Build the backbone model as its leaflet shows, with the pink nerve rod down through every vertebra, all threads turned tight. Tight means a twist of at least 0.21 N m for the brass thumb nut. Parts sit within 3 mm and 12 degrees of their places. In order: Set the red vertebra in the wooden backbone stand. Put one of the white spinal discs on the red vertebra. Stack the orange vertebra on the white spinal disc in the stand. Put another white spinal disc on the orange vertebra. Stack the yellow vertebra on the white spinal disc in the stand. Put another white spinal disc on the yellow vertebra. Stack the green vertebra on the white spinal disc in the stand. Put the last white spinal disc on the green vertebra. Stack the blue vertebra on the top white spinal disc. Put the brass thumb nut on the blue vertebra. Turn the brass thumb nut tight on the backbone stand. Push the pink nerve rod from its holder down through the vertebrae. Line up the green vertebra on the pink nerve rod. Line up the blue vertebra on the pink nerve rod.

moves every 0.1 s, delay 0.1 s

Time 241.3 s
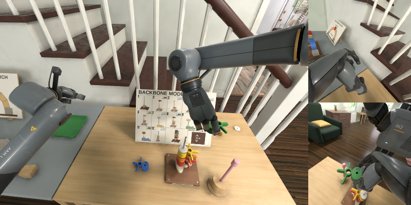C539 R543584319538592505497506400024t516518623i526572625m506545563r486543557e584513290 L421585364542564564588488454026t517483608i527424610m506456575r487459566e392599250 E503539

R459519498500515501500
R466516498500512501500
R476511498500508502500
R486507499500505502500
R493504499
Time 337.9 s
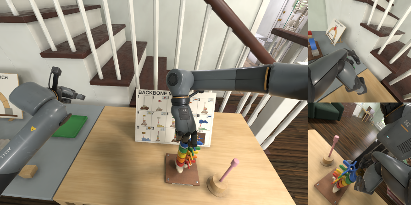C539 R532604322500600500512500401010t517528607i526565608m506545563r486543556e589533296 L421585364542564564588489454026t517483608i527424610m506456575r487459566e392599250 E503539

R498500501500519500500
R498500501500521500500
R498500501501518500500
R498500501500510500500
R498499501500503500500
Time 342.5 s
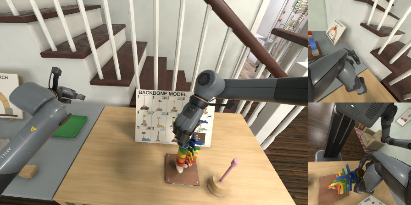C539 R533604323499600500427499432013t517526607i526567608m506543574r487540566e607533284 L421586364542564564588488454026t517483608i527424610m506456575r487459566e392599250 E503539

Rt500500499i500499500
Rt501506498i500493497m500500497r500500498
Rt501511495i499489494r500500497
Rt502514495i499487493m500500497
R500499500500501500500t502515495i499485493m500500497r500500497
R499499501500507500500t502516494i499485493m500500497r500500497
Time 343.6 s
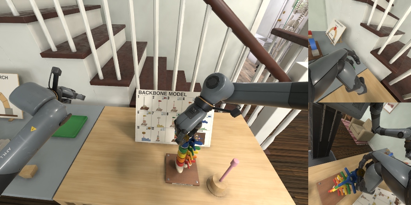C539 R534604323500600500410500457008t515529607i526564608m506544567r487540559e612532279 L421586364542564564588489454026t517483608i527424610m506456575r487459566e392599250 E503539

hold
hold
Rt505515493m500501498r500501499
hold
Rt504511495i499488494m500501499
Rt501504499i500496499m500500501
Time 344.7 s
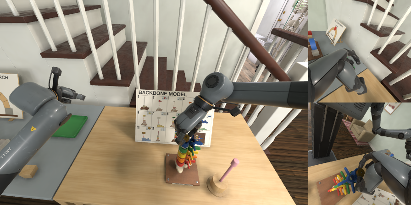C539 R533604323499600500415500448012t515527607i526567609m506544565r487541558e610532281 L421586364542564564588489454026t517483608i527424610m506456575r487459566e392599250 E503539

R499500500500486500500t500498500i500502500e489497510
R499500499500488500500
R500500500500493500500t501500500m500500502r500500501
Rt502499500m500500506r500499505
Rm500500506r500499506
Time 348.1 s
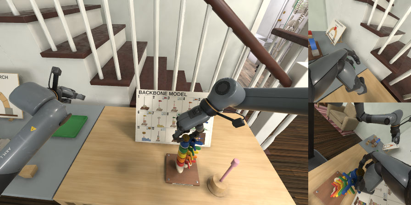C539 R534604323500600500401500488009t516529607i526565608m506545564r487542557e616530272 L421586364542564564588488454026t517483608i527424610m506456575r487459566e392599250 E503539

R502499502500519500500
R502498502501520500500
R502498502500518500500
R502499502500511500500
hold
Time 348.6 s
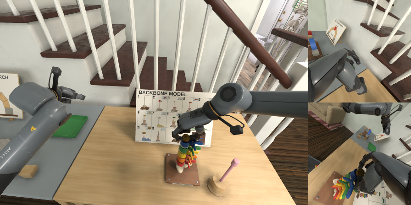C539 R534604323500600500402500518009t515530607i526565609m506545564r487542557e619527267 L421585364542564564588488454026t517483608i527424610m506456575r487459566e392599250 E503539

hold
Rt505511495i499487494r500501500
R501499502500499500500t502504499i500495499
R500499501500492500500t500499500i500501500r500499500
R500499501500483500500t500499500r500499500
R500500501500470500500t500498499i500502499
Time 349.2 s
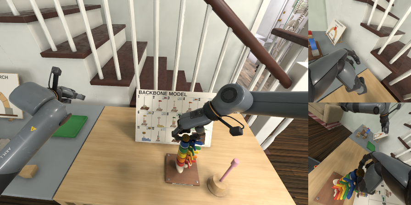C539 R534604323500600500400500510011t514528607i526566609m506545564r487542557e618529268 L421585364542564564588488454026t517483608i527424610m506456575r487459566e392599250 E503539

R498501501500458500500t500498500i500502499e483507529
R497501499500453500500t500497501
R498500499500454500500t500498501i500501500
R498500498500465500500t500499500
R499500498500477499500t501499499m500499503r500500502
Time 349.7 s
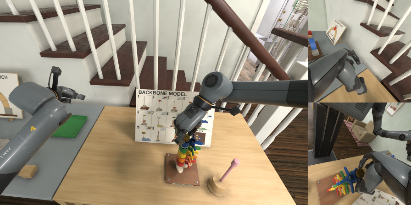C539 R533604323499600500422499437015t514525608i526569608m506545564r487542557e608532283 L421585364542564564588488454026t517483608i527424610m506456575r487459566e392599250 E503539

R500500499500488499500m500499504r500499504
hold
Rt501500500
Rt502499501i500498501m500500508r500500507
Ri500495501
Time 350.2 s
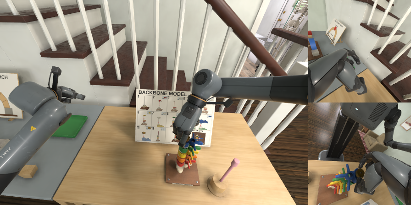C539 R533604323499600500433500426016t516524607i526569609m506544568r487541561e606533285 L421585364542564564588488454026t517483608i527424610m506456575r487459566e392599250 E503539

Rr500500505
Ri500494499
Ri499494499
Rt501506498i500494497m500500499r500500499
Rt501511497i499491495m500500497r500500497
Rt501513496i499490494
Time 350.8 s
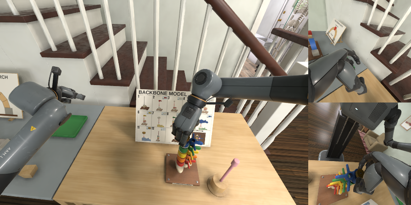C539 R533604322500600500433500426012t517525607i525563609m506544574r487541566e606532286 L421585364542564564588488454026t517483608i527424610m506456575r487459566e392599250 E503539

R501499500500501500500m500500497r500500497
R500499500500508500500t501513496i499488494m500500497r500500497
R500499501500515500500t502514495i499486493m500500497
R500499501500519500500t503515494m500500497r500500497
R500499501500520500500t504516493i499484491m500500497r500500497
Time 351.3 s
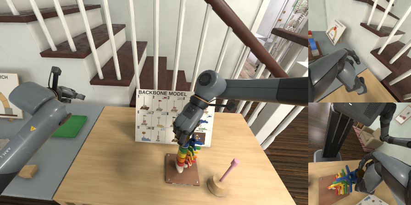C539 R533604323500600501420500441009t515527607i525563609m506544569r487541561e609532282 L421585364542564564588489454026t517483608i527424610m506456575r487459566e392599250 E503539

R500499502500514500500t505516493m500500497
R499499502i499484491m500500497r500501497
Rm500500497
hold
hold
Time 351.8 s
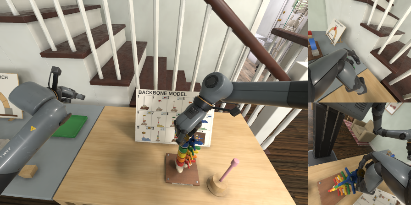C539 R533604322500600500413500450008t514528607i525562609m506544565r487542557e611532280 L421585364542564564588489454026t517483608i527424610m506456575r487459566e392599250 E503539

R499499503500500500500t503508497i499491496
R499499504500499500500t500499500i500499500m500500501
R499499504500494500500i500501500
R499500503500489500500t500498500i500501499
R498500502500487500500t500498499i500501499
R498500502500487500500t500497499i500501499e490498510
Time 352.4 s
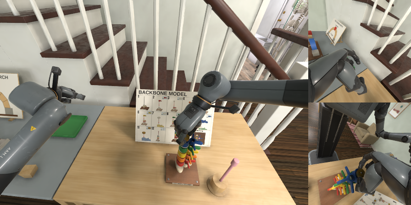C539 R533604323500600500420500441012t514526607i526566609m506544566r487542557e609533283 L421585364542564564588489454026t517483608i527424610m506456575r487459566e392599250 E503539

R499500501500487500500t500495501i500502500
R500500500500488500500t500497500i500502499
R500500499500492500500t500499500
Rt500501500
R500500500t501501500i500501500m500500503r500499503
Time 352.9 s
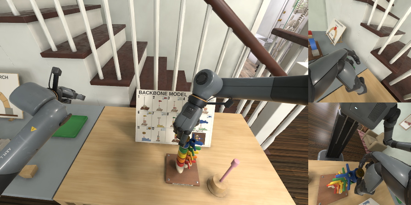C539 R533604323499600500432500426017t514522607i526568608m506544566r487542557e606533285 L421586364542564564588488454026t517483608i527424610m506456575r487459566e392599250 E503539

Rt503502501i500498501m500500509r500499510
Rt503505500i500496501m500500509
hold
Rt501504500i500499500r500500502
Rt501501499i500497498
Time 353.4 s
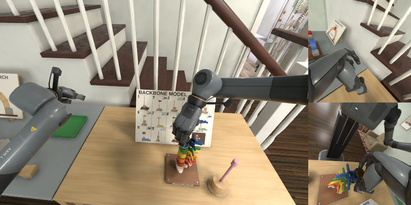C539 R533604323499600500432500426012t517526608i526566609m506544575r487540567e606533286 L421586364542564564588488454026t517483608i527424610m506456575r487459566e392599250 E503539

Rt501507497i499491495m500500497r500500497
Rt502514494i499485492
Rt502516494i499484492r500500497
R500499500500501500500t502516494i499484493m500500497r500500497
R500499501500508500500m500500497r500500497
R500499501500515500500m500500497r500500497
R500500501500519500500i499484492m500500497r500500497
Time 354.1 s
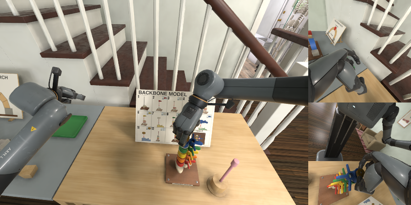C539 R533604323500600500424500435009t515528607i526564608m506544569r487540561e608532283 L421586364542564564588488454026t517483608i527424610m506456575r487459566e392599250 E503539

R500500502500520500500
R500499502500514500500m500500497r500501497
hold
Rt507515493m500500497r500501498
hold
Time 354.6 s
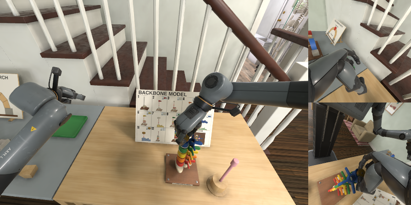C539 R534604323500600500413500450008t514529607i525563608m506544565r487541558e611532280 L421586364542564564588489454026t517483608i527424610m506456575r487459566e392599250 E503539

hold
Rt503508497i499492496
Rt499500500i500499500m500500501
Rt500499500i500501500
Rt500498500i500501500
Rt500497501i500501500
Rt500497501i500501499
Rt501493501i500506499m500500504r500499504
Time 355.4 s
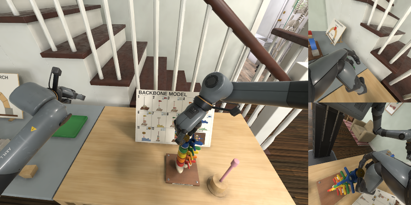C539 R533604323500600501413500451013t513525608i526567609m506544565r487542557e611532280 L421586364542564564588488454026t517483608i527424610m506456575r487459566e392599250 E503539

Rt503495500i501506499m500500506r500499505
Rt503497499m500500506r500499505
Rt503500499i500501500m500500506r500500506
Ri500500501
Rt501500500i500499501
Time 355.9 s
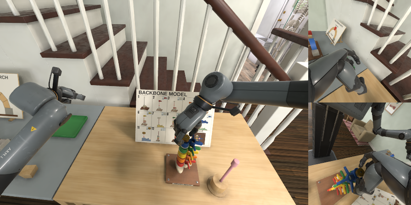C539 R533604323500600500413500451020t517521607i526572608m506544574r487540565e611532280 L421586364542564564588488454026t517483608i527424610m506456575r487459566e392599250 E503539

hold
hold
R497495504
R494489508499500500500
R489482514
R486478520499499499500
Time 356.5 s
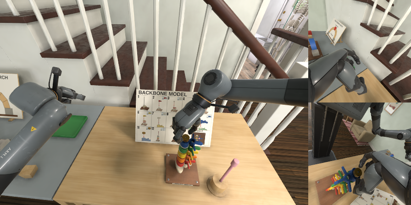C539 R532601326500600500413499451020t517521608i526572609m506544574r487541566e608531282 L421586364542564564588489454026t517483608i527424610m506456575r487459566e392599250 E503539

R488475529499497498500
R493473537499493498500
R505476539498488497500
R516481536498485496500e466499521
R522486525499483495500
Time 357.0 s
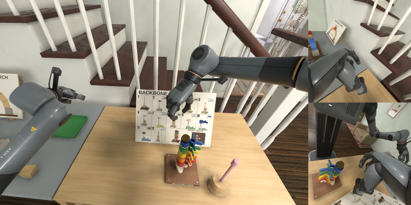C539 R530587343504600497421501439020t517521608i526572609m506544574r487541566e592530294 L421586364542564564588488454026t517483608i527424610m506456575r487459566e392599250 E503539

R524490514500483494500
R524494505502483493500
R524497498503482493500
R524499494503482493500
R524500493503483493500
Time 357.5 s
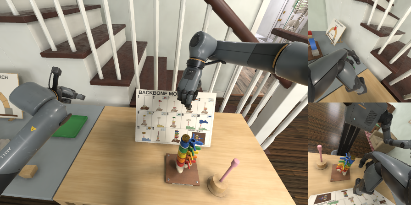C539 R543582348515599502445510417020t517521608i526572609m506544574r487541566e588527296 L421586364542564564588488454026t517483608i527424610m506456575r487459566e392599250 E503539

R522501492503483493500
R522500491503483493500
R521500492503483493500
R520500492502483493500
R519500493502482493500
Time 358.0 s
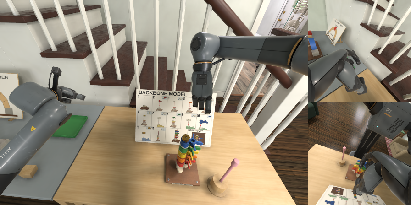C539 R555583344525596515477520405020t517521608i526572609m506544574r487541566e592522291 L421586364542564564588488454026t517483608i527424610m506456575r487459566e392599250 E503539

R520500493503483493500
R520500493503483494500
R519500492503483494500e509489487
R519499492503483493500e509488486
R519499493503483493500
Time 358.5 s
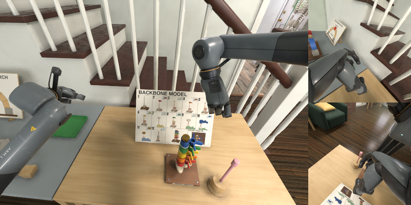C539 R566582341529591530512527405020t517521608i526572609m506544574r487541566e597516284 L421585364542564564588488454026t517483608i527424610m506456575r487459566e392599250 E503539

R519500493503483494500
R519501493502483494500
R520500493502483493500
R520500493503483493500
R519500492503484494500
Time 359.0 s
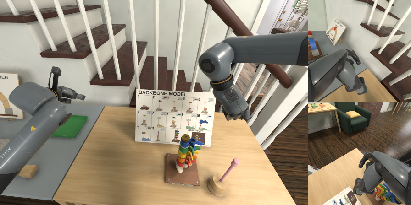C539 R577583338528585544547528416020t517521608i526572609m506544574r487541566e605513275 L421586364542564564588488454026t517483608i527424610m506456575r487459566e392599250 E503539

R519500492503484494500
R520500493503483493500
R521500493503483493500
R521500492503483494500
R522500492503483494500
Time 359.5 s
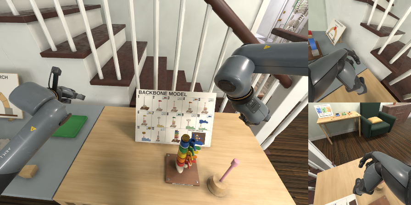C539 R589583334522579558574525438020t517521608i526572609m506544574r487541566e615514262 L421586364542564564588488454026t517483608i527424610m506456575r487459566e392599250 E503539

R523500492503483494500
R523500492503483493500
R524500493503484493500
R525500494503484494500
R527502495504483495500
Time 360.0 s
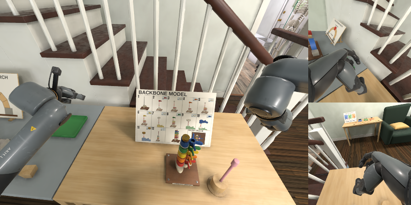C539 R601583331510573567593518467020t517521608i526572609m506544574r487541566e626524239 L421586364542564564588488454026t517483608i527424610m506456575r487459566e392599250 E503539

R531503498504483495500
R536505504505483496500
R540508510505483497500
R539510514505486498500
R535510516504488500500
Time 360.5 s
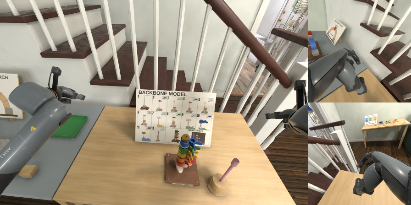C539 R620586333493568573599511499020t517521608i526572609m506544574r487541566e628539216 L421585364542564564588488454026t517483608i527424610m506456575r487459566e392599250 E503539

R526508513503492501500
R517505509503495501500e500505498
R508502504e500503499
hold
R500500500
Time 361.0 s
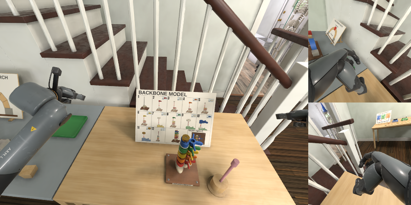C539 R630589338484564575599512511020t517521608i526572609m506544574r487541566e627541214 L421586364542564564588488454026t517483608i527424610m506456575r487459566e392599250 E503539

hold
hold
hold
B496500500
B484500500
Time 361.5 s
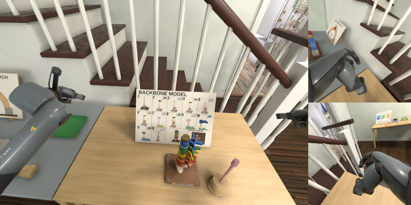C539 R630589338484564575599512511020t517521608i526572609m506544574r487541566e627541213 L421586364542564564588488454026t517483608i527424610m506456575r487459566e392599250 E503539

B468500500
B456500501
B450500501
B452500501
B461500501
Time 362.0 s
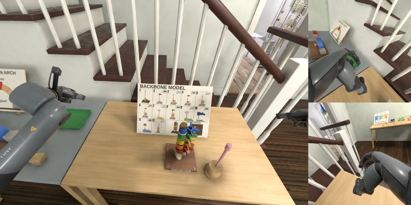C539 R630588339484564575599512511020t517521608i526572609m506544574r487541566e627541212 L421585364542564564588489454026t517483608i527424610m506456575r487459566e392599249 E503539

B475500501
hold
hold
hold
hold
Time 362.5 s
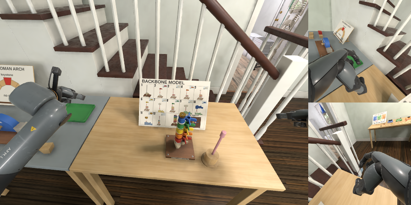C539 R630589338484564575599512511020t517521608i526572609m506544574r487541566e627540214 L421586364542564564588488454026t517483608i527424610m506456575r487459566e392599250 E503539

hold
hold
hold
hold
hold
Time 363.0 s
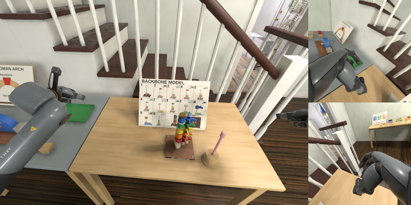C539 R630589338484564575599512511020t517521608i526572609m506544574r487541566e627541214 L421586364542564564588488454026t517483608i527424610m506456575r487459566e392599250 E503539

Rt500497505i500505507
Rt500487513i501517514
Rt500474515i502528514
Rt500470509i502527507
hold
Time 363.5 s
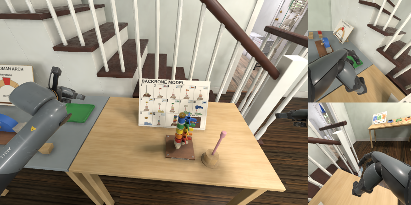C539 R630589338484564575599512511049t517503622i528594624m506544574r487541566e627541214 L421586364542564564588488454026t517483608i527424610m506456575r487459566e392599250 E503539

hold
Ri500502500
hold
hold
hold
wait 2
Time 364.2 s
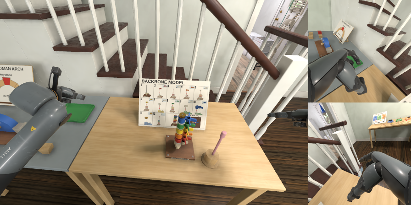C539 R630589338484564575599512511071t517487622i529606624m506544574r487541566e627540214 L421586364542564564588488454026t517483608i527424610m506456575r487459566e392599250 E503539

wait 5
R494501498500497500500t500511502i499490502
R487503496500494500500t500517502i498485502
R479505492500490500500t500516501i499485501e497501489
R472507490500486500500t500511500i499490500e496500486
R467508489500483500500t500510499i499491499
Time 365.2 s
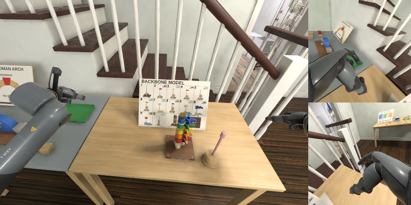C539 R620592335473564572596511526045t517505624i527589625m506544574r487541566e626542209 L421586364542564564588489454026t517483608i527424610m506456575r487459566e392599250 E503539

R465510488500482501500t500513500i499490500
R465510488500482501500t500514500i499490500e495494488
R465509488500482500500i499488500
R464509489500482500500t500504499i499494499
R464508489501483501500t500496500i500498500
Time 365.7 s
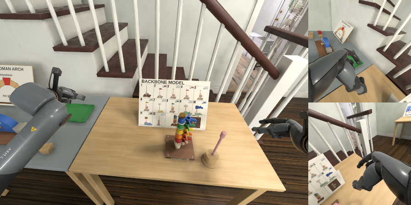C539 R600597329451565558582511556022t517520624i526574625m506544574r487541566e624539204 L421586364542564564588488454026t517483608i527424610m506456575r487459566e392599250 E503539

R467509489500484501500t499500500i500498500
R470508491500485500500t500506500i499491499
R478506494500489500500t501519496i498480495m500500497r500500497e501496504
R486504496500493501500t500501500i500499500m500500501r500500501e500499503
R493502498500496501500i501507501m500500501
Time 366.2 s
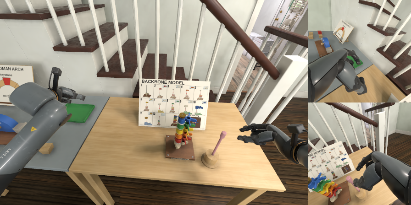C539 R585600324438564545566512574006t517530622i525560622m506544573r487541565e624536205 L421586364542564564588488454026t517483608i527424610m506456575r487459566e392599250 E503539

R497501499500498500500
Rt500496501
hold
hold
R497505503
R494510506
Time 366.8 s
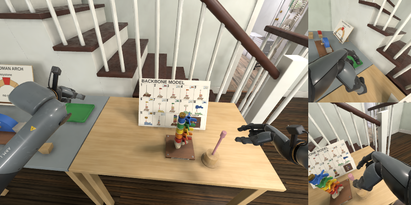C539 R585600324437564544565512575021t517521624i526572625m506544575r487541567e624535207 L421585364542564564588488454026t517483608i527424610m506456575r487459566e392599250 E503539

R491515510
R489518512
R490515511499500500500
R491510508
R491507505e503493519
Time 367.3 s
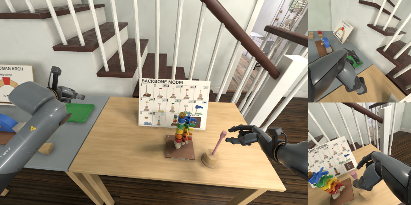C539 R580608329437564544565512575021t517521624i526572625m506544575r487541567e628536220 L421585364542564564588488454026t517483608i527424610m506456575r487459566e392599250 E503539

R492504505
R496502503500500500500
hold
hold
Rt500505500i500498501
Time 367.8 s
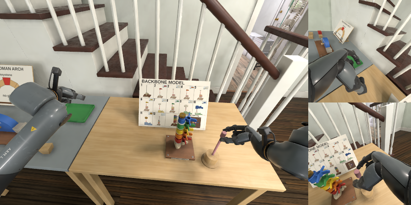C539 R577610331437564544565512575021t517521624i526572625m506544575r487541567e629535224 L421586364542564564588488454026t517483608i527424610m506456575r487459566e392599250 E503539

Rt500507500i500496501
Rt500507500
Rt500506500i499493500
Rt500505500i499492500
Rt500505500i499492500
